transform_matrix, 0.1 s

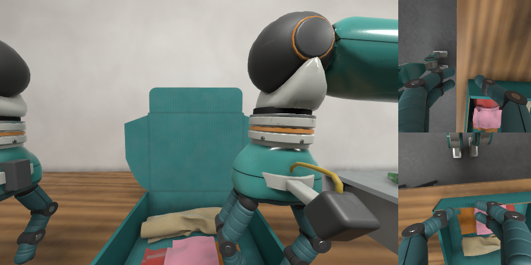R 343 -76 935, 1 5 -100, 2 100 5, 34, tips 0 -26 145, 12 25 147, -12 25 146. L 343 236 930, -1 0 -100, 100 0 -1, 33, tips 0 26 145, 12 -24 147, -12 -24 146. Base. Head 0 4. Camera 200 0 1103, 100 0 -7, 0 -100 0
right matrix: -1.000 0.016 0.006 0.343 0.016 0.999 0.050 -0.076 -0.005 0.050 -0.999 0.935; gripper: 0.034; thumb: 0.000 -0.026 0.145; index: 0.012 0.025 0.147; middle: -0.012 0.025 0.146
left matrix: 0.001 1.000 -0.007 0.343 1.000 -0.001 0.003 0.236 0.003 -0.007 -1.000 0.930; gripper: 0.033; thumb: 0.000 0.026 0.145; index: 0.012 -0.024 0.147; middle: -0.012 -0.024 0.146
base: 0.000 0.000 0.000
head: 0.000 0.071

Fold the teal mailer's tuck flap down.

right matrix: -0.999 -0.028 0.021 0.347 -0.027 0.999 0.042 -0.076 -0.022 0.041 -0.999 0.945; index: 0.012 0.025 0.146
left matrix: 0.001 1.000 -0.007 0.342 1.000 -0.001 0.003 0.236 0.003 -0.007 -1.000 0.930; gripper: 0.032; thumb: 0.000 0.025 0.145; index: 0.012 -0.024 0.146
